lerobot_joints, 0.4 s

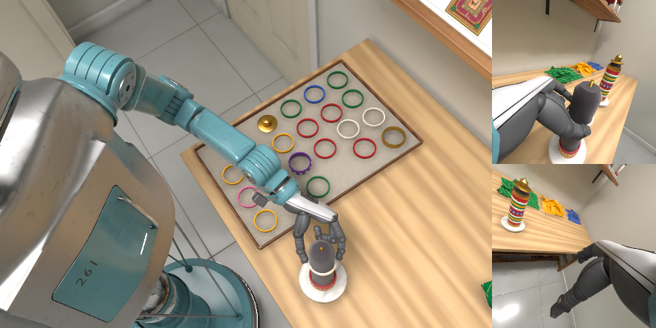R joints 42 48 -26 103 49 -81 20, 526 -316 306, 0 0 -100, 99 15 0, 96, tips 15 -12 123, 21 106 124, 4 106 125. L joints -10 28 -11 117 24 -35 66, 433 181 168, 34 -72 -60, -90 -43 0, 36, tips 16 -12 125, 15 -81 125, 6 -44 66. Torso joints 437. Base. Camera 536 -84 1119, -31 38 -87, 91 38 -15
{"right_j1.pos": 42.4, "right_j2.pos": 47.8, "right_j3.pos": -25.9, "right_j4.pos": 103.4, "right_j5.pos": 48.6, "right_j6.pos": -81.2, "right_j7.pos": 19.6, "right_grip.pos": 100, "right_thumb_x.pos": 15.0, "right_thumb_y.pos": -12.0, "right_thumb_z.pos": 123.1, "right_index_x.pos": 21.2, "right_index_y.pos": 105.6, "right_index_z.pos": 124.3, "right_middle_x.pos": 4.0, "right_middle_y.pos": 106.3, "right_middle_z.pos": 125.3, "left_j1.pos": -10.3, "left_j2.pos": 28.1, "left_j3.pos": -11.3, "left_j4.pos": 116.6, "left_j5.pos": 24.1, "left_j6.pos": -34.9, "left_j7.pos": 65.8, "left_grip.pos": 37, "left_thumb_x.pos": 15.8, "left_thumb_y.pos": -11.7, "left_thumb_z.pos": 124.6, "left_index_x.pos": 15.3, "left_index_y.pos": -80.8, "left_index_z.pos": 125.4, "left_middle_x.pos": 6.2, "left_middle_y.pos": -43.9, "left_middle_z.pos": 65.6, "t1.pos": 437.4, "forward.pos": 0.0, "left.pos": 0.0, "turn_left.pos": 0.0}

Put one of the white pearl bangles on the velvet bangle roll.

{"right_j1.pos": 42.4, "right_j2.pos": 47.8, "right_j3.pos": -25.9, "right_j4.pos": 103.4, "right_j5.pos": 48.6, "right_j6.pos": -81.2, "right_j7.pos": 19.6, "right_grip.pos": 100, "right_thumb_x.pos": 15.0, "right_thumb_y.pos": -12.0, "right_thumb_z.pos": 123.1, "right_index_x.pos": 21.2, "right_index_y.pos": 105.6, "right_index_z.pos": 124.3, "right_middle_x.pos": 4.0, "right_middle_y.pos": 106.3, "right_middle_z.pos": 125.3, "left_j1.pos": -9.0, "left_j2.pos": 26.6, "left_j3.pos": -16.5, "left_j4.pos": 101.0, "left_j5.pos": 25.7, "left_j6.pos": -20.5, "left_j7.pos": 61.0, "left_grip.pos": 22, "left_thumb_x.pos": 15.9, "left_thumb_y.pos": -17.8, "left_thumb_z.pos": 124.4, "left_index_x.pos": 16.0, "left_index_y.pos": -75.2, "left_index_z.pos": 124.7, "left_middle_x.pos": 6.2, "left_middle_y.pos": -43.9, "left_middle_z.pos": 65.5, "t1.pos": 437.4, "forward.pos": 0.0, "left.pos": 0.0, "turn_left.pos": 0.0}
